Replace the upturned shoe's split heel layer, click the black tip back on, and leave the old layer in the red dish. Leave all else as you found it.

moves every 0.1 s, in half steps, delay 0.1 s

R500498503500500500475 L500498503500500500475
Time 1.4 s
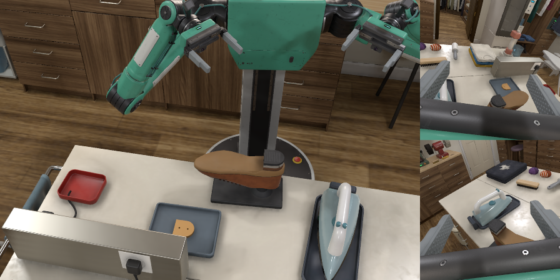C545 R512691520566526429426504433110e429757562 L602682510439515422421488560110e704732576

R498512496503496503500 L486506495503498497500
R496534483508490509500 L462518485508494491500
R491550474514482515500 L440532477515490486500
R490554475517476520500 L433542473520488483500
R492554479517474523500 L435550474524486482500
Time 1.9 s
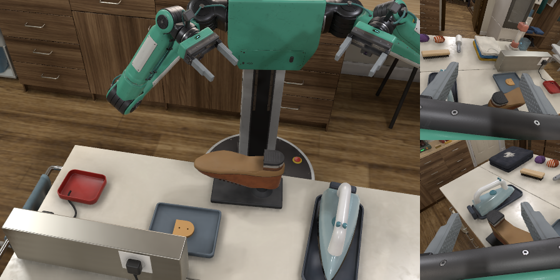C545 R511698516569536437432504427085e428759564 L593687507444525421417489555085e698731566

R493554481517474526500 L439554475526484480500
R494554479517474526500 L442558478527484481500
R492552479514476526500e509492487 L445562481527484481500
R492552479514476526500 L446564479529484483500
R492554479513474528500 L446564479529484483500
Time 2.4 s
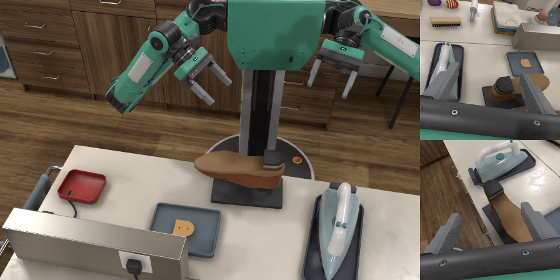C545 R509713510570560461450502413085e428757563 L577702500462552423409493540085e679724546

R492554479510474528500 L446564482529484485500
R492552479509474529500e498470487 L448562483529486485500
R492552479509474529500e487452491 L448564483530486487500
R489550479508474531500e478442494 L449566485530484487500
R487552478506476529500e485444492 L451570486531484490500e437486474
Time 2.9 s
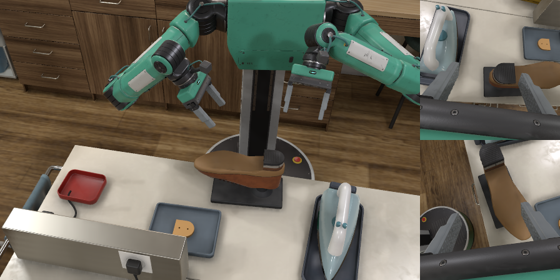C545 R506728503559579484472501404085e428750560 L563720494481575437403497525085e658722534

R487550478503476530500e498456487 L455570487531484490500e445478481
R490546481503480524500e503466487 L460566488528486493500e451476486
R495538482501486517500e501480493 L463566491525488496500e451494486
R496524489 L470554492517492496500
R500508497 L476540494508496499500
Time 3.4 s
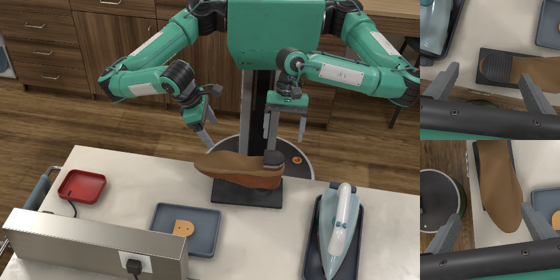C545 R503740497543590496489500401085e426739557 L551738490495590456401500512085e643718529

L487522497
L497508500
hold
hold
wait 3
R504496504 L504496504
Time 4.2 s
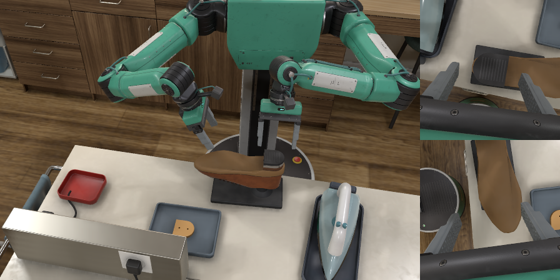C545 R503741497543590495489500401085e426740558 L548742489495591458401500511085e639721528

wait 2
L502498504
hold
L501502501
L498518493
L496534486500500497500
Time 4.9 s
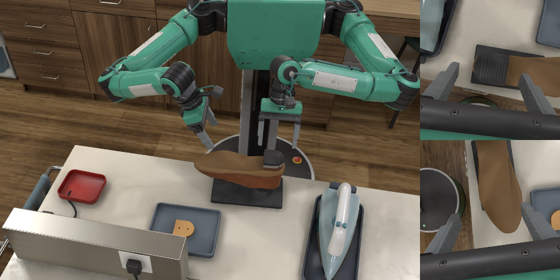C545 R503740497543590495489500401085e426739558 L549742490495591458401500511085e640721528

L496540489
L498532496
L501524501
L503516503
hold
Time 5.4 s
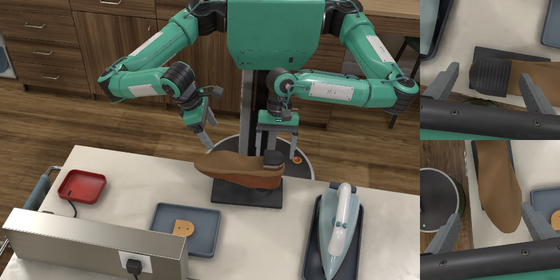C545 R503741497543590495489500401085e426739557 L548751487496591458401501511085e639725528

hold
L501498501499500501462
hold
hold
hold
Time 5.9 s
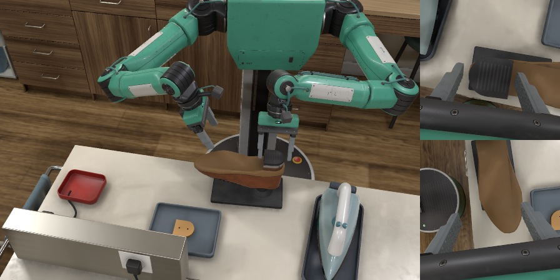C545 R503740497543590495489500401085e426739558 L548752487496590458401501511062e639726528

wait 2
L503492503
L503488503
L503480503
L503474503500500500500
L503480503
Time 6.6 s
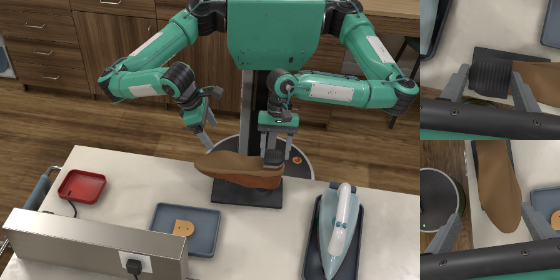C545 R503740497543590495489500401085e426740557 L548750487496591458401500511058e639725528

hold
hold
hold
hold
hold
hold
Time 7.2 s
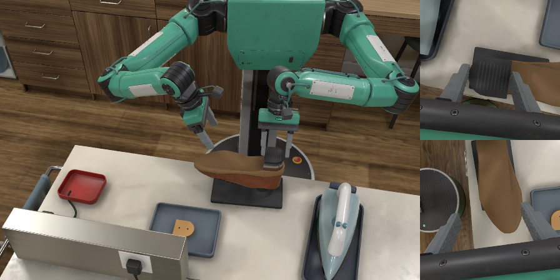C545 R503740497543590495489500401085e426739558 L548749487496591458401501511057e639724528

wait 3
L502500504489498506500
L502502504479498511500
L502506504482498508500
L503506503492498503513
hold
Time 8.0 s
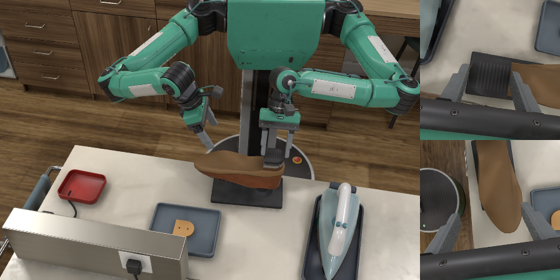C545 R503740497543590495489500401085e426739558 L548750487492586449401497510057e642726529

hold
hold
L503500503503502500500
L501502501512502495500
L501506501521502492500
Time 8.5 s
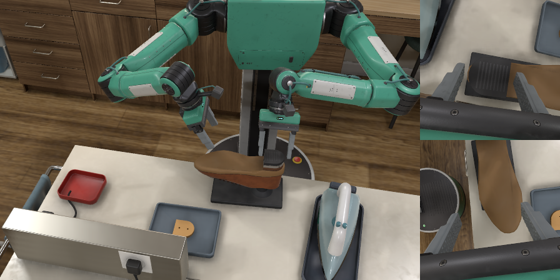C545 R503740497543590495489500401085e426739558 L547751487492586449401496510070e642726529

L500504503517502493500
L503500503
hold
hold
L503498500499498499477
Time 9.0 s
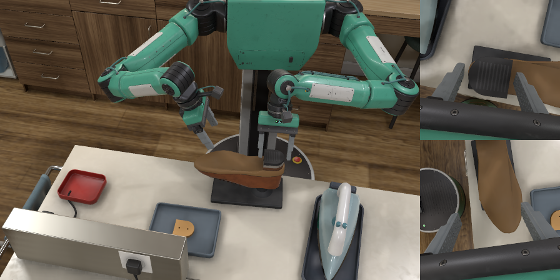C545 R503741497543590495489500401085e426739557 L547752487495591458401500511070e639726528

hold
hold
hold
hold
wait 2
R531496498 L504482501
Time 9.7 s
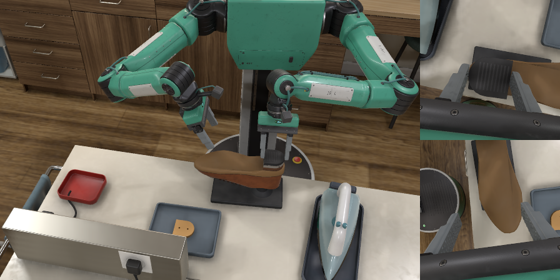C545 R503740497543590495489500401085e426739558 L547752487496591458401500510058e639725528

R562494491 L510464501
R590496486 L537454495
R601500483 L567456490
R607502482 L590464486
R605504484499498501500 L601474485
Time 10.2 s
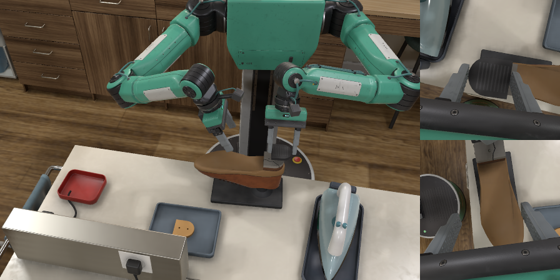C545 R519740494543590496489500401085e436739549 L554744486496591458401501510058e644722529

R594506487 L604482485
R580510488 L602482484
R559508491 L590484486
R539504495 L577486488
R518502500 L556490491
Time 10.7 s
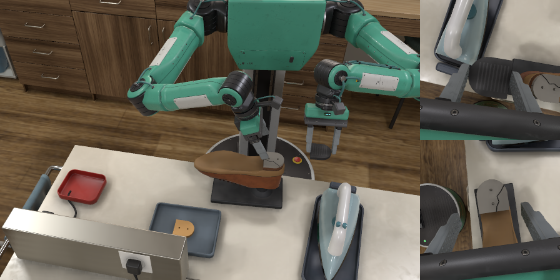C545 R542743489542591496490500401085e453738539 L580739481496591458401500510058e664721537

L539492495
L517496499499500499500
L504496501
hold
hold
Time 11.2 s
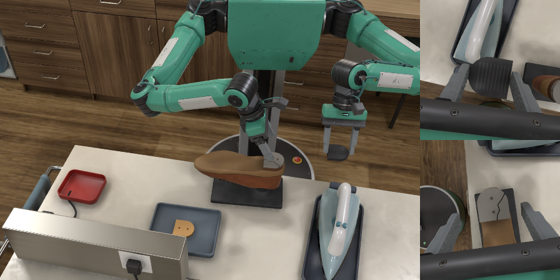C545 R544743489542591496490500401085e454738538 L589738479496590458401501510058e670721540

L500498503
hold
hold
R497498503
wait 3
R506520500
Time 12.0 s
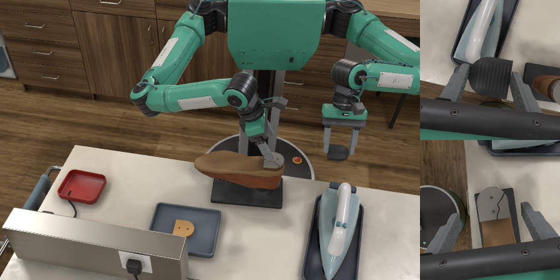C545 R544743489542591496490500401085e454738538 L589738479496590458401501510058e670721540

R513542498499502499500
R513550498
R508540499501502499500
R503528500
R500520503500500500500
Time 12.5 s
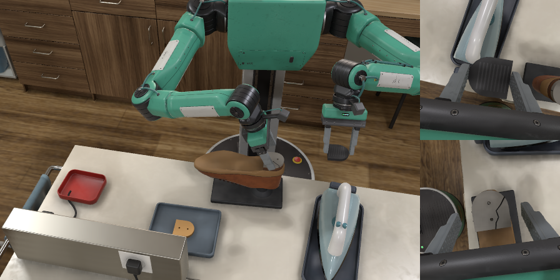C545 R546753488543590495488500401085e455743539 L589738479496591458401501510058e670721540

R499510504
hold
hold
R499498501500500500460
R499498501500500500460
R499498501500500500462
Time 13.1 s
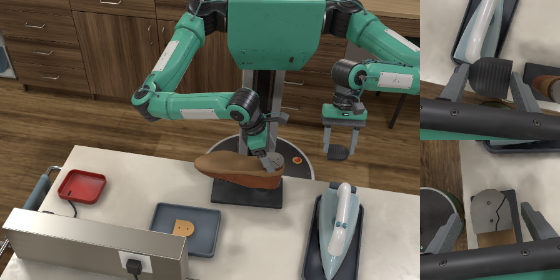C545 R546755488543590495488500401082e454744540 L589738479496590458401501510058e670721540

R500496503
hold
hold
hold
R499482501
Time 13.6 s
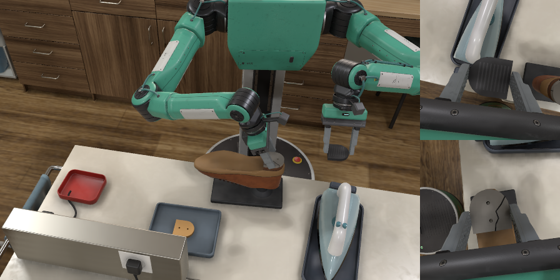C545 R546755488542590495488500401055e454744540 L589738479496590458401501510058e670721540

R495466503500502500500
R469456502500508500500
R438460504500516500500
R408474504500524500500
R393492504500530500500
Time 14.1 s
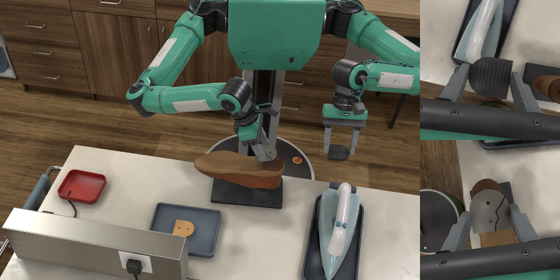C545 R538747488542590492480500402055e450741541 L590738479496590458401501510058e670721540

R385504503500534500500
R385506503500534500500e425512554
R387506504500534500500
R387506504501534501500
R387506504501534501500
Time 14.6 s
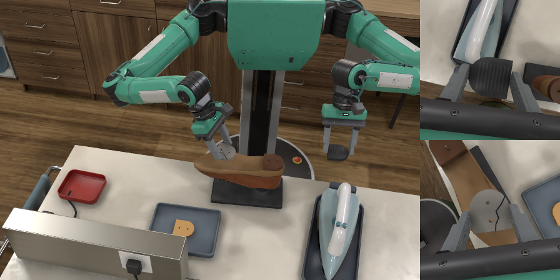C545 R508748489538590479452500412055e429742555 L589738479496590458401501510058e670721540

R387506504500534500500
R388508505499534501500
R387510504499534501500
R387516504500534500500
R388522505501534501500
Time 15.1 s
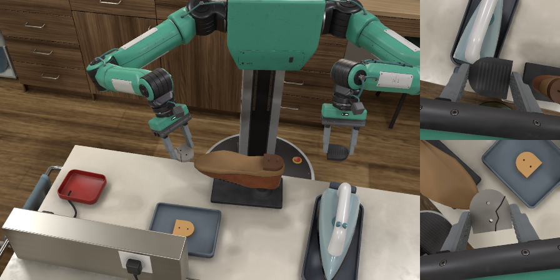C545 R478751490530590469427500431055e413741573 L589737479496590458401501510058e670721540

R391526505501534501500
R393528504500534500500
R391532505500536500500
R391532505499536501500
R394534505499534501500
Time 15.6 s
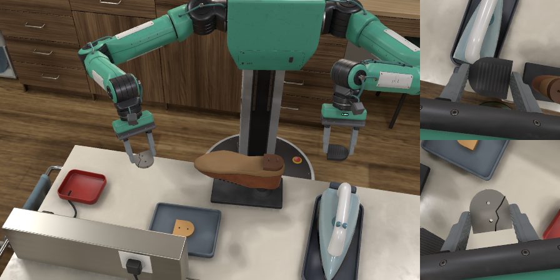C545 R449759491519590462409501458055e402739591 L589738479496590458401501510058e670721540

R394536505500534500500
R393538507501534501500
R396538506500534503500
R397542508499534501500
R400544508500534500500
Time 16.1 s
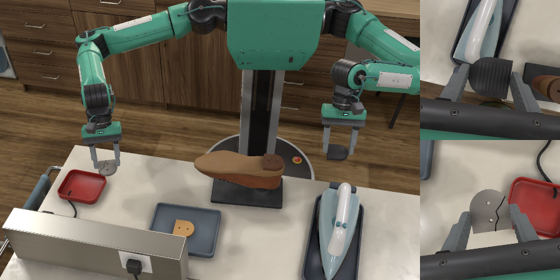C545 R420769492506590458401501488055e397736604 L589738479496590458401501510058e670721540

R410546508500532500500
R427546507500526500500
R451540504500518503500
R476530503
R493516502
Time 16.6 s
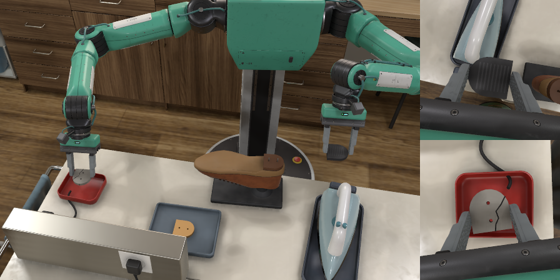C545 R401780494497591458400501510055e396735610 L589737479496590458401501510058e670721540

R500504503500502500500
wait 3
R501496501
hold
R504494501
hold
hold
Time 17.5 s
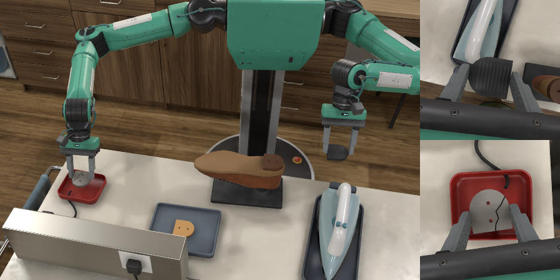C545 R400783493496591458401501511055e396736610 L589738479496591458401501510058e670721540

hold
R500524494
R498548487499498501500
R498552490
R500534497
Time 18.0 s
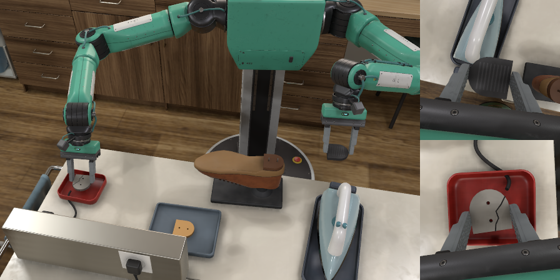C545 R400788492496590458401500511055e397738608 L589737479496590458401501510058e670721540

R501514501
hold
hold
hold
R501498501500500500500
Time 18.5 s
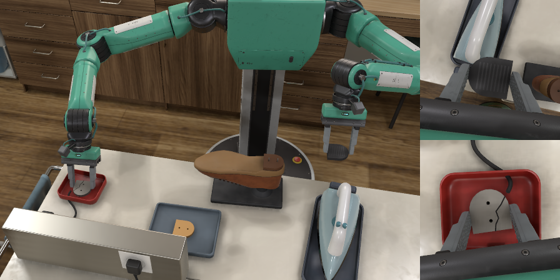C545 R400791491496590457401500511055e397739608 L589737479496590458401501510058e670721540

hold
hold
R501498501
R501496501
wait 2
R503496503
hold
R503496503500500500512
hold
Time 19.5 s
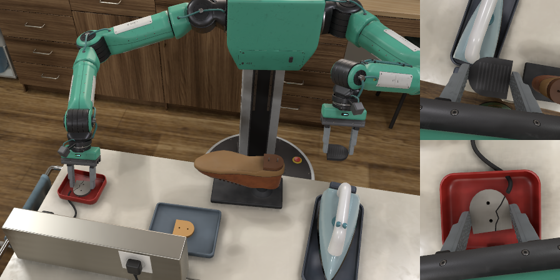C545 R400791491496590457401500511055e397739608 L589738479496590458401501510058e670721540

hold
hold
R503482503
R507456501
R529440488500486500518
